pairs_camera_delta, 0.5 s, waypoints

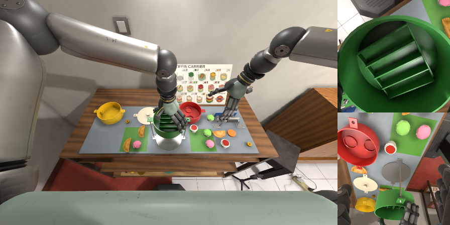R 240 -37 562, -38 60 71, 25 80 -54, 126, tips 0 -75 145, 23 74 147, 0 74 147, -23 74 147. L 3 38 578, 4 64 77, -82 -42 39, 126, tips 0 91 134, 23 -82 142, 0 -85 140, -23 -81 142. Base. Head 0 52. Camera 700, 0 -61 -79

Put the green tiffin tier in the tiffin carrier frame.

R: position x=+0 y=+0 z=+0 rotation rx=+0.0 ry=+0.0 rz=+0.0 index index_x=+0 index_y=+0 index_z=+0 middle middle_x=+0 middle_y=+0 middle_z=+0 ring ring_x=+0 ring_y=+0 ring_z=+0 | L: position x=-1 y=+1 z=+2 thumb thumb_x=+0 thumb_y=-21 thumb_z=+10 index index_x=+0 index_y=+13 index_z=+6 middle middle_x=+0 middle_y=+15 middle_z=+6 ring ring_x=+0 ring_y=+13 ring_z=+6 | base forward=+0 left=+0 turn_left=+0.0 | head pan=+0.1 tilt=+0.0
